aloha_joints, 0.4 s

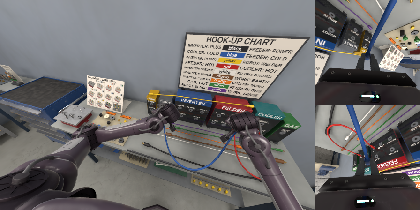R joints 23 29 -24 113 3 -101 58, 575 -270 1155, 53 -39 -75, 62 78 3, 16. L joints 47 34 -63 112 22 -106 73, 572 160 1162, 63 42 -65, -63 77 -12, 16. Torso joints 889. Base. Camera 138 26 1608, 71 24 -66, 32 -95 0
[0.814, 0.588, -1.107, 1.949, 0.389, -1.842, 1.280, 0.14, 0.401, 0.510, -0.414, 1.981, 0.049, -1.762, 1.018, 0.14, 0.889, 0.000, 0.000, 0.000]

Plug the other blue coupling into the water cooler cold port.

[0.807, 0.522, -1.061, 1.907, 0.377, -1.839, 1.206, 0.00, 0.426, 0.472, -0.385, 1.961, 0.027, -1.750, 0.951, 0.00, 0.889, 0.000, 0.000, 0.000]
